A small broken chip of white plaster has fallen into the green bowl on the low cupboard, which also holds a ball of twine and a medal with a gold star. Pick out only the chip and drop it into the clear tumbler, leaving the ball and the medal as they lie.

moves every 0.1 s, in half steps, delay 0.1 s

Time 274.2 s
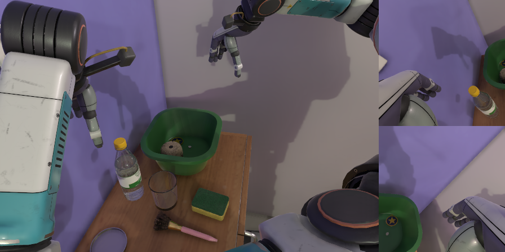C537 R522575416500600500449500586093t515490622i521603619m504605623r487605619l472601598e614544416 L450571347500600500551500414093t515510622i521397619m504395623r487394619l472398598e461574262

hold
Rm500499500
Ri498500500m500485501r500493502l500498501
Ri496500500m500461494r500464501l501481507
Ri495500500m501442477r501442485l504457503
Rm502449466r503439464l509440482
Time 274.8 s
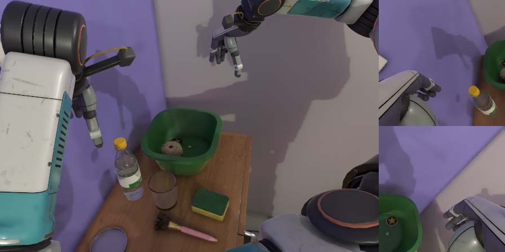C537 R522575416500600500449500586080t515490622i518603619m504566617r487571620l473582605e614544416 L450571347500600500551500414093t515510622i521397619m504395623r487394619l472398598e461574262

Rm502470470r504461462l509452467
Rr503484472l507474470
Rm501497493l503492484
Rm500499498l502498495
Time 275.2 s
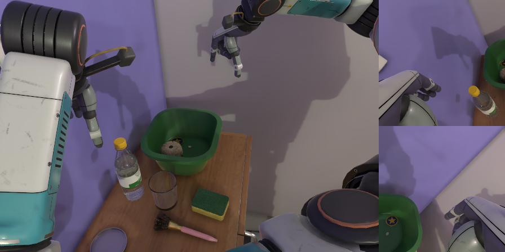C537 R522575416500600500449500586065t515490622i516603619m506537588r491532581l481533573e614544416 L450571347500600500551500414093t515510622i521397619m504395623r487394619l472398598e461574262

R498506499t500504500i499497501r500499497l501500498
R496516501500502500500t500508500i499494502
R489532502500504500500t500510500i499491503
R484546503500506500500t500510499i500490502r500500499 L501498498
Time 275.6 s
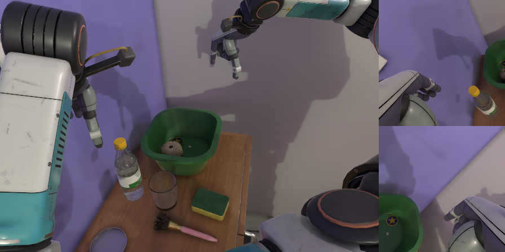C537 R521578416500600500450500587054t515497622i515597620m506536587r491531579l482533571e612546416 L449571347500600500551500414093t515510622i521397619m504395623r487394619l472398598e461574262

R479562505500508500500t500510496i500490497
R475574506500512500500t500511489i500490491
R470582506500514500500t500510487i500490486
R468586505500516500500t501509489i501490487
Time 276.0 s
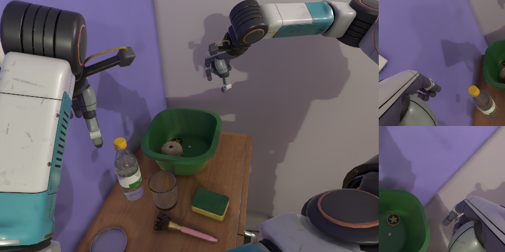C537 R515594418500600500457500591034t515511613i515584613m506536587r491531578l482533571e606553417 L449571347500600500551500414093t515510622i521397619m504395623r487394619l472398598e461574262

R469588508502518501500t501509493i502490492
R469588508502518501500t502510495i502490497
R470588506500516500500t501510497i501491499
R470588506499516502500t501509498
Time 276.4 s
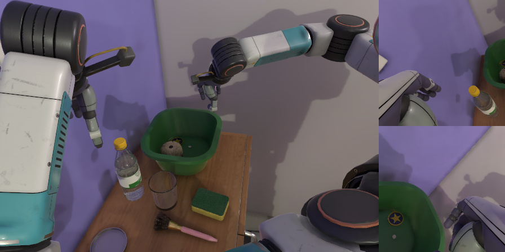C537 R509611419501600500469500595018t517521605i517573606m506536587r491531578l482533571e599560416 L449571347500600500551500414093t515510622i521397619m504395623r487394619l472398598e461574262

R470588506501516503500t500503499i500495499
R470586506502514501500t500501500
R470586506500512500500t500501500i500498500
R470584506500510500500t500502500i500499500
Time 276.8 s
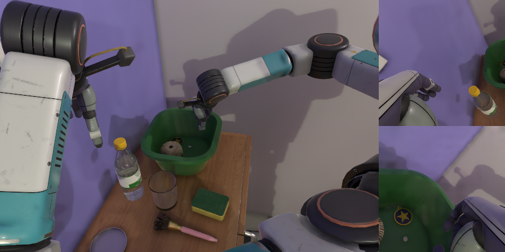C537 R502631421500600500479500598010t517527604i518567605m506536587r491531578l482533571e589570413 L449571347500600500551500414093t515510622i521397619m504395623r487394619l472398598e461574262

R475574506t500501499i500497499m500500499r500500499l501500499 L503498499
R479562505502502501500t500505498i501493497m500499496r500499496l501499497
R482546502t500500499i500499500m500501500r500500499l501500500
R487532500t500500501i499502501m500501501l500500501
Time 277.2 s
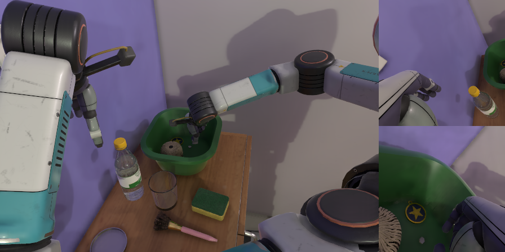C537 R497647422501600500483500599004t517530603i518563604m506536585r492531577l482532569e582580408 L450571347500600500551500414093t515510622i521397619m504395623r487394619l472398598e461574262

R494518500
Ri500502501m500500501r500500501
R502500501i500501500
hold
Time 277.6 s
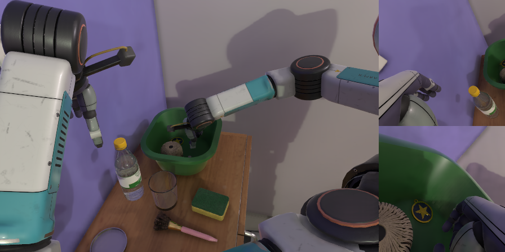C537 R495650422500600500483500599007t517529604i518566605m506537587r492531578l482532570e580583407 L450571347500600500551500414093t515510622i521397619m504395623r487394619l472398598e461574262

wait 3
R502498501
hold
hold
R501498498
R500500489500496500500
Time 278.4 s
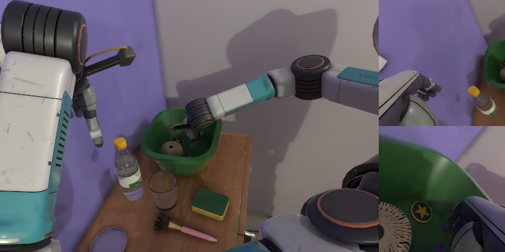C537 R496650422500600500483500599007t517529604i518566605m506536587r492531578l482532570e580582407 L450571347500600500551500414093t515510622i521397619m504395623r487394619l472398598e460574262

R499502480500494500500
R499504463500488500500
R497510456500484500500 L501498498
R497522463500488500500
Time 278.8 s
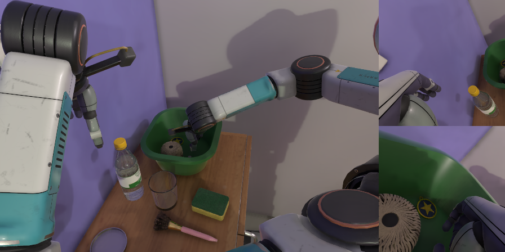C537 R495651416500600500476500597007t517529604i518566605m506536587r492531578l482532570e580583406 L450570346500600500551500414093t515510622i521397619m504395623r487394619l472398598e461574262

R496530469
R497528478
R500524489
R501520496
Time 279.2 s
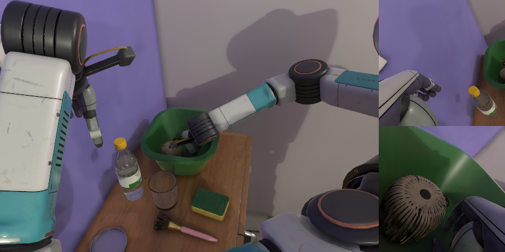C537 R494657411500600500473500596007t517529604i518566605m506536587r492531578l482532570e579586405 L449571347500600500551500414093t515510622i521397619m504395623r487394619l472398598e461575262

R499514496
R499506496
hold
R501506498
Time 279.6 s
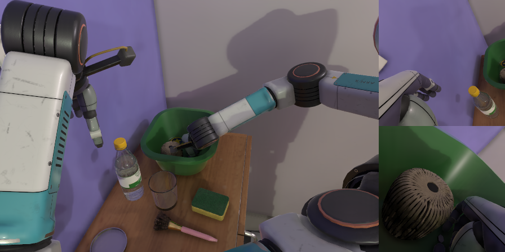C537 R494659411500600501473499596007t517529604i518566604m506536587r492531578l482532570e578587405 L450570347500600500551500414093t515510622i521397619m504395623r487394619l472398598e461574262

Ri500500501
Rt501502500i500499501
Rt500505500i500496501
hold
Ri500496500
Rt500502500i500496500
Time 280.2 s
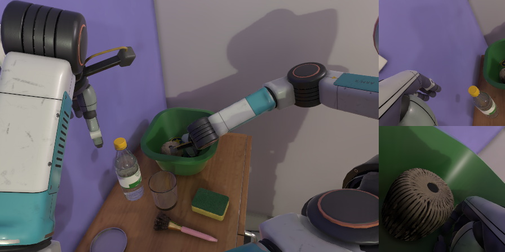C537 R494659411500600501473499596001t517533604i518563604m506536587r492531578l482532570e578587405 L450571347500600500551500414093t515510622i521397619m504395623r487394619l472398598e461574262

Ri500496500
Rt500502500i500496500
Rt500503500i500496499
Rt500503500i500496499
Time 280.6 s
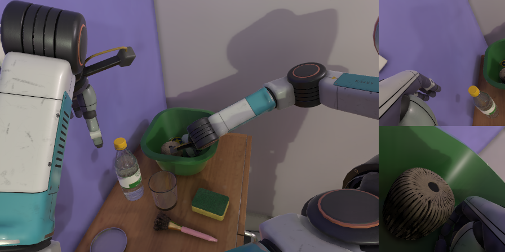C537 R494659410500600501473499596000t517536603i519557603m506536587r492531578l482532570e578587405 L450571347500600500551500414093t515510622i521397619m504395623r487394619l472398598e461574262

Rt501503501i501496500
Rt501500500i500499500r500500499l501500500
Rt501502498i501498498m500498496r500499496l501499497
R503502499l502499496
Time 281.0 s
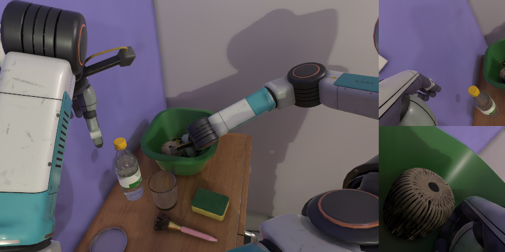C537 R494659410500600500473500596000t517537603i519556603m506536586r492531577l482532570e578587405 L450570347500600500551500414093t515510622i521397619m504395623r487394619l472398598e461574262

R503496499t501504498i501496498m500498496r500499496
R500490500t500503499m500498496r500499496l502500496
R500484500m500498496r500499496l501499496
R501482498m500499496r500499496l501499496
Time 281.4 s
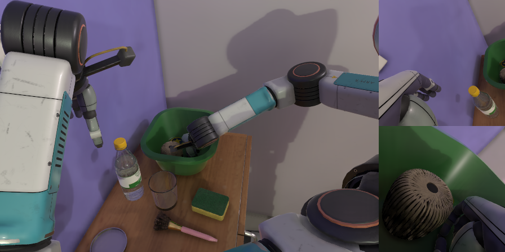C537 R494658410500600500473500596000t518538604i520556603m506533580r492530573l483531564e579586405 L450571347500600500551500414093t515510622i521397619m504395623r487394619l472398598e461574262

R500480500i500496498m500499496r500499496l501500497
R500480500m500499496r500499496l501500498
R502480501m500499496r500499496l501501498
R502482501
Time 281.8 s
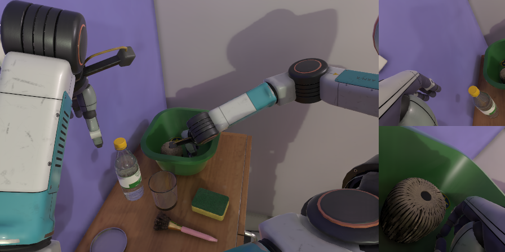C537 R494654410500600500473500596000t518538604i519556603m506532576r492529569l484530560e579584406 L450571347500600500551500414093t515510622i521397619m504395623r487394619l472398598e461574262

R500488500
Rm500501498r500500497
hold
hold
R500486500
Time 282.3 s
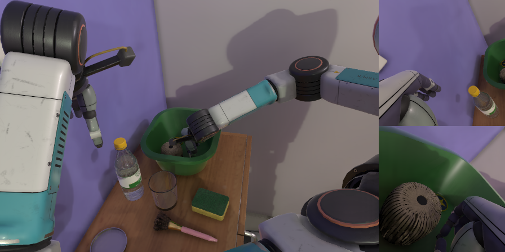C537 R494652410500600500473500596000t517538604i519556603m507533573r492528567l484531559e579583406 L450571347500600500551500414093t515510622i521397619m504395623r487394619l472398598e461574262

R500470500
R501450498
R500436494500498500500e506472507
R495424483498488499500
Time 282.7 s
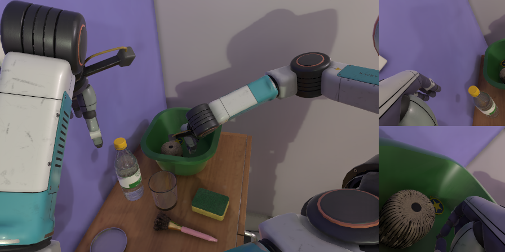C537 R494644410500600500473500596000t517538604i519556603m507533573r492528567l484531559e580578407 L450571347500600500551500414093t515510622i521397619m504395623r487394619l472398598e461574262

R491420473500478500500
R487432461500472500500
R486450452500466500500
R481468448500464500500
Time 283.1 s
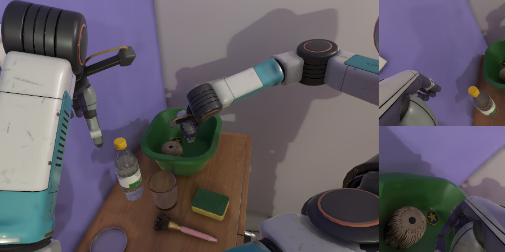C537 R492629403500600500457500590000t517538604i519556603m507533573r492528567l484531559e581570408 L450570347500600500551500414093t515510622i521397619m504395623r487394619l472398598e461574262

R481478448500464500500
R481486446498464499500
R481492446498464499500
R481498446499464502500
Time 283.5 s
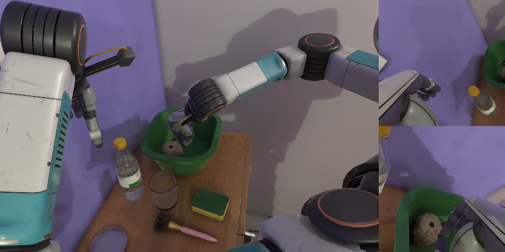C537 R488625392501600500434500575000t517538604i519556603m507533573r492528567l484531559e580568407 L449571347500600500551500414093t515510622i521397619m504395623r487394619l472398598e461574262

R481500446499464502500
R484504445500464500500
R482508444500464500500
R481516442500466500500t500504497r499501498
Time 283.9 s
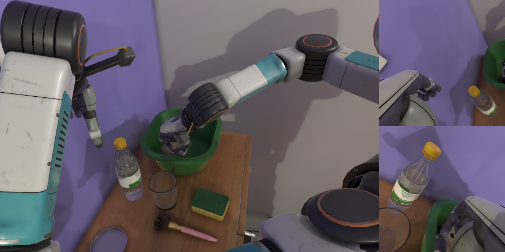C537 R484625381500600500417500556000t517538604i519556603m507533573r492528567l484531559e578568406 L450571347500600500551500414093t515510622i521397619m504395623r487394619l472398598e461574262

R479524441500468500500e481536487
R482532449500476500500e485558488
R487534459499486502500e486560486
R491530473499494502500e493546489
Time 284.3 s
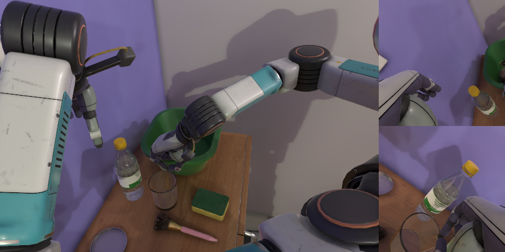C537 R480630369501600500407500536000t517538604i519556603m507533573r492529567l484531559e574576403 L449571347500600500551500414093t515510622i521397619m504395623r487394619l472398598e461575262

R495524483e495536490
R498514493e498520495
R501504498500500500500e499510497
hold
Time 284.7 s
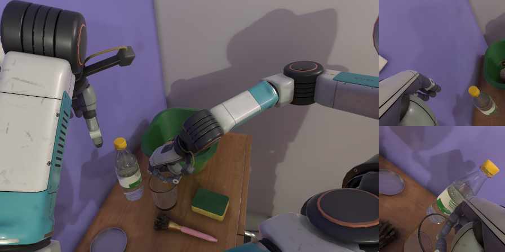C537 R478636365500600500406500533000t517538604i519556603m507533573r492529567l484531559e572583401 L449571347500600500551500414093t515510622i521397619m504395623r487394619l472398598e460574262

R503498499 L501498496
L500500500
R499500502
R499498502 L501498503
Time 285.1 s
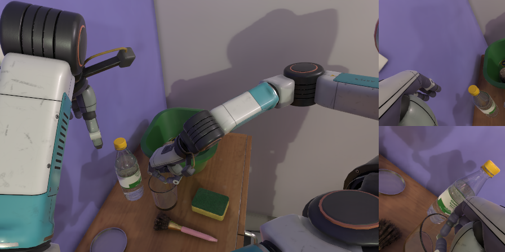C537 R478636365500600500406500533000t517538604i519556603m507533573r492529567l484531559e573584401 L449571347500600500551500414093t515510622i521397619m504395623r487394619l472398598e461574262

R499498504
hold
R500500500
hold
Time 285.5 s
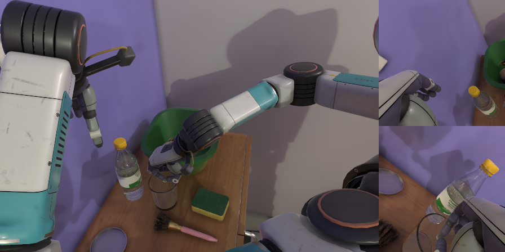C537 R478636366500600500406500533000t517538604i519556603m507533573r492529567l484531559e573584401 L449571347500600500551500414093t515510622i521397619m504395623r487394619l472398598e461574262

hold
R500498500t500503498i500497499r500500498l501500500
R500496500t500501499i500499499r500500499l500500501
R501494498t500499500i500501500r499500500l500500501
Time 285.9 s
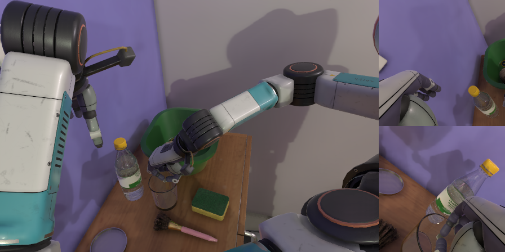C537 R478636366500600500406500533000t517538604i519556603m507533573r492529567l483531559e573584401 L450571347500600500551500414093t515510622i521397619m504395623r487394619l472398598e461574262

R503492499r499500500l500500501
R502486501t500498500i500501500r500501500
R502476501t500496500i499505501m500501503r500501503l500500502
R504464499t501493501i499508501r500502505l500499506
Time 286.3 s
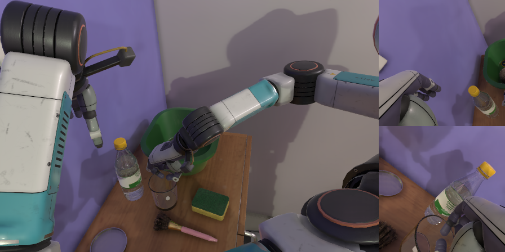C537 R478633366500600500406500533000t517536604i519557603m507533573r492529568l483531559e573583401 L450571347500600500551500414093t515510622i521397619m504395623r487394619l472398598e461574262

R511452500t500491501i498510502m500500508r500502505l500500506
R522444499t499490500i498510501m500501506r500501503l500500503
R533442497t499490502i499511501m500501504r500501503l500501502
R540450500t499491501i499510500m500501503l500501502
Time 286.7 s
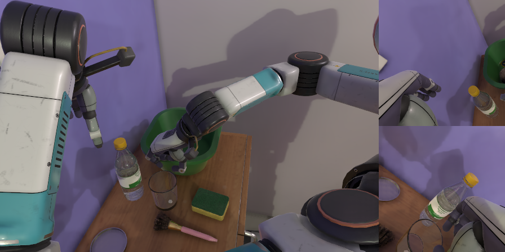C537 R482621366500600500406499533013t517524605i517571605m507534580r492531574l482531565e575575404 L450571347500600500551500414093t515510622i521397619m504395623r487394619l472398598e461574262

R540462500t500495501m500501503r500500502
R532474499m500502506r500500503l500501505
R522482499
R511490500l500501502
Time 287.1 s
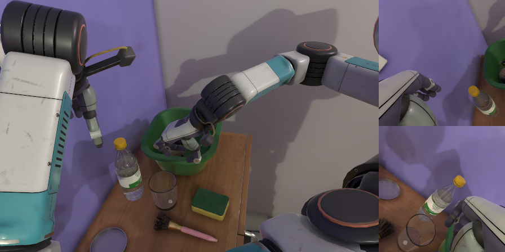C537 R489615366500600500406499533022t517519606i517577605m507536586r492532577l482532569e580572407 L450571347500600500551500414093t515510622i521397619m504395623r487394619l472398598e461574262

Rl500501502
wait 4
R501500496
R502498494
hold
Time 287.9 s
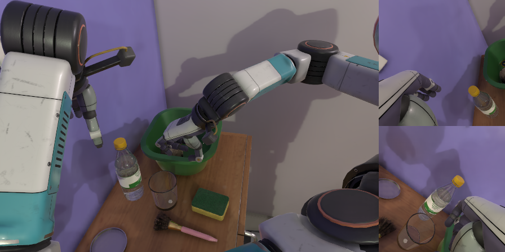C537 R490615365500600500406500533023t517519606i517577605m507536587r492532578l482532570e580572407 L450571347500600500551500414093t515510622i521397619m504395623r487394619l472398598e461574262

hold
hold
hold
hold
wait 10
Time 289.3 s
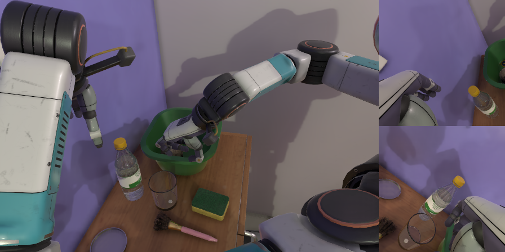C537 R490614365500600500406500533023t517519606i517577605m507536587r492532578l482532570e580571407 L450571347500600500551500414093t515510622i521397619m504395623r487394619l472398598e461574262

hold
hold
hold
R500500500 L500500500
hold
R501500498
L501498498
hold
hold
L502498501
hold
hold
R500498500
done
